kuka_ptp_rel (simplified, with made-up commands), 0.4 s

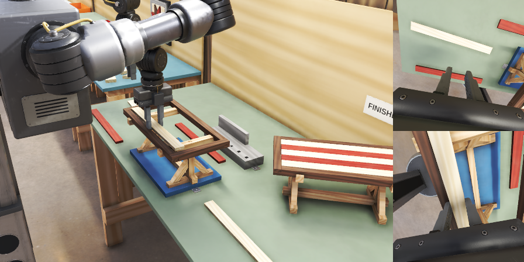R joints 100 -4 -107 117 -71 2 -60, 364 -2 176, 0 -2 -100, 100 0 0, 29. L joints 111 56 -121 118 -73 4 -30, 441 390 203, -1 0 -100, 1 -100 0, 28. Torso joints 821. Base. Camera -66 -1016 714, 44 77 -46, 87 -49 1

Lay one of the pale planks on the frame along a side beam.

R: PTP_REL {A1 -0.43, A2 0.73, A3 0.12, A4 0.77, A5 0.61, A6 -1.04, A7 -0.40}
R: GRIP(0.1)
